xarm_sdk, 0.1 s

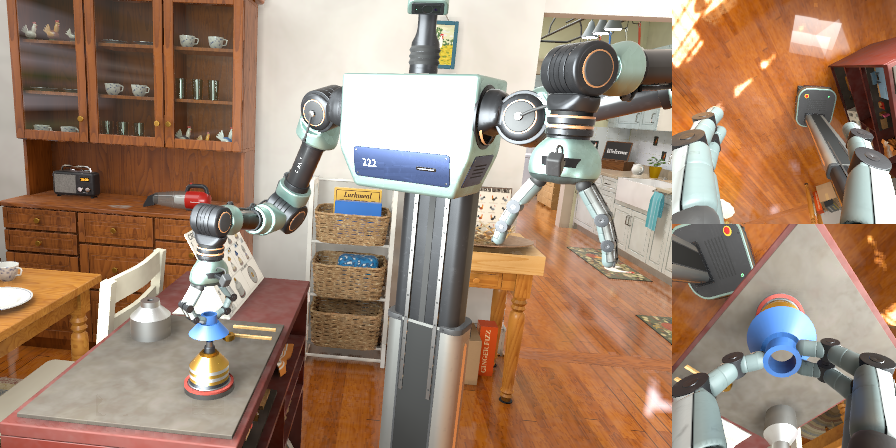R 353 -336 180, 3 -1 -100, 98 -19 3, 28, tips 0 -26 130, 12 20 130, -12 18 131. L 358 374 500, 0 0 -100, 0 -100 0, 126, tips 0 75 145, 12 -74 147, -12 -74 147. Base. Camera 1119 530 667, -80 -55 -21, -58 82 5
right.set_servo_cartesian([353.5, -336.2, 180.4, 178.2, 0.1, 79.1])
right.set_gripper_position(186)
right.move_thumb(0.0, -25.7, 129.6)
right.move_index(11.5, 19.5, 130.1)
right.move_middle(-11.5, 18.3, 131.1)
left.set_servo_cartesian([358.1, 374.3, 499.9, 179.9, 0.1, 0.0])
left.set_gripper_position(850)
left.move_thumb(0.0, 75.1, 145.4)
left.move_index(11.5, -74.1, 146.5)
left.move_middle(-11.5, -74.1, 146.5)
base.move(0.0, 0.0, 0.0)

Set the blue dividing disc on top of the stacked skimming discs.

right.set_servo_cartesian([352.4, -336.9, 154.7, 178.7, 0.7, 79.0])
right.set_gripper_position(83)
right.move_thumb(0.0, -19.0, 127.4)
right.move_index(11.5, 15.4, 128.2)
right.move_middle(-11.5, 10.8, 127.4)
left.set_servo_cartesian([358.1, 374.4, 499.8, 179.9, 0.1, 0.0])
